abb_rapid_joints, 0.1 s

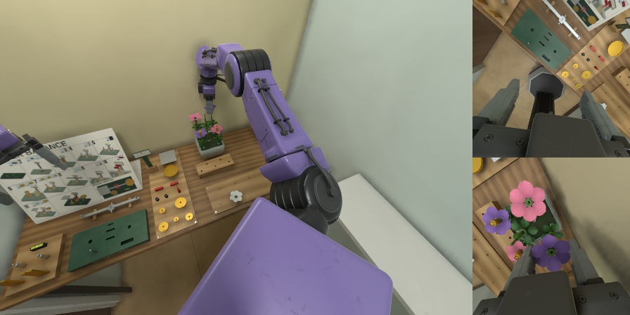R joints 121 30 -12 48 24 -80 -50, 588 -549 237, 6 6 -100, 65 -76 -1, 52. L joints 141 -7 29 62 16 -96 58, 565 37 404, 0 0 -100, 0 -100 0, 94. Torso joints 828. Base. Head -55 52. Camera 94 -62 729, 35 -50 -79, -82 -57 0
T_ROB_R: MoveAbsJ [120.8,29.9,-12.4,47.5,24.3,-80.1,-50.5], vmax, fine, tool0;
T_ROB_R: g_MoveTo 52.5;
T_ROB_L: MoveAbsJ [141.1,-7.2,28.8,62.2,16.4,-96.1,58.4], vmax, fine, tool0;
T_ROB_L: g_MoveTo 94.0;
Set_torso [828.2];
Set_base [0.0,0.0,0.0];
Set_head [-54.9,52.2];

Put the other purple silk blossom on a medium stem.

T_ROB_R: MoveAbsJ [119.5,30.1,-12.1,47.5,24.1,-78.6,-51.3], vmax, fine, tool0;
T_ROB_R: g_MoveTo 46.6;
T_ROB_L: MoveAbsJ [141.1,-7.2,28.8,62.3,16.4,-96.1,58.4], vmax, fine, tool0;
Set_base [0.0,0.1,0.0];
Set_head [-54.8,52.2];
